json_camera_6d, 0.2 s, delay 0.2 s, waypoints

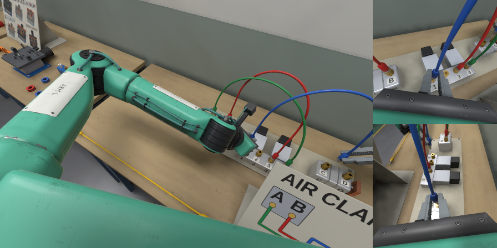R 478 99 518, -72 21 66, 30 -76 57, 15. L 214 48 584, 66 10 74, 47 72 -52, 15. Base. Camera 623, 0 -60 -80
{"right": {"position": [0.478, 0.099, 0.518], "rotation": [-0.621, -0.610, -0.492, 0.299, -0.764, 0.571], "gripper": 0.015}, "left": {"position": [0.214, 0.048, 0.584], "rotation": [0.586, -0.691, -0.423, 0.470, 0.715, -0.518], "gripper": 0.015}, "base": [0.000, 0.000, 0.000]}

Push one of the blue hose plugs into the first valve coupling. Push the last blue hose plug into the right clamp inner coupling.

{"right": {"position": [0.472, 0.099, 0.522], "rotation": [-0.618, -0.612, -0.493, 0.302, -0.764, 0.570], "gripper": 0.000}, "left": {"position": [0.222, 0.045, 0.591], "rotation": [0.581, -0.693, -0.426, 0.472, 0.714, -0.518], "gripper": 0.000}, "base": [0.001, 0.000, 0.000]}
